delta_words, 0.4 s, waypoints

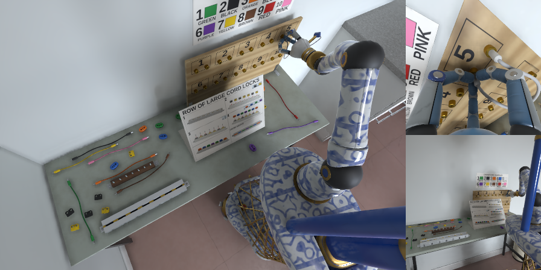R 420 728 847, -47 20 86, 11 98 -17, 7, tips 0 -7 131, 13 6 132, -12 6 132. Base. Camera 1016, 4 91 41, 100 -4 0

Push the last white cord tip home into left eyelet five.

R right 5 near 9 tipaway 0 open 28t500482502i513509500m487508501
